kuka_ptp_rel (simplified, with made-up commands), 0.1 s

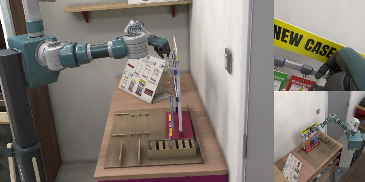R joints 97 46 -93 104 43 -96 111, 637 -215 419, 33 -3 -94, 59 -78 23, 3, tips 15 34 124, 16 60 125, 7 44 73, -10 41 65, -22 40 58. Torso joints 839. Base. Camera -526 -1498 903, 56 75 -36, 78 -62 -8

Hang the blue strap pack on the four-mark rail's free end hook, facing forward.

PTP_REL {A1 -0.50, A2 2.07, A3 0.13, A4 3.87, A5 -0.47, A6 1.21, A7 -0.91}
GRIP(4.4)
